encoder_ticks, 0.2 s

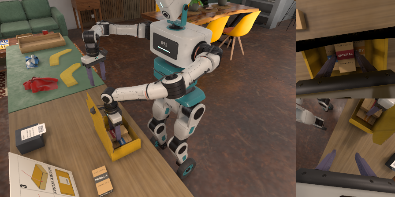R joints 93 40 -82 96 -87 100 -48, 480 -189 225, 0 0 -100, 97 25 0, 73. L joints 88 14 -108 69 -85 72 -131, 537 79 47, 0 0 -100, -9 -100 0, 73. Torso joints 391. Base. Camera 805 728 818, -47 -63 -62, -80 60 0
3106,2502,1117,3139,1062,3182,1499,73,3049,2212,815,2835,1082,2862,561,73,391,0,0,2048

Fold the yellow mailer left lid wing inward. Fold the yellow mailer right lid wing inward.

3112,2441,1107,3070,1050,3185,1525,40,3088,2221,809,2856,1111,2876,562,73,393,0,0,2048
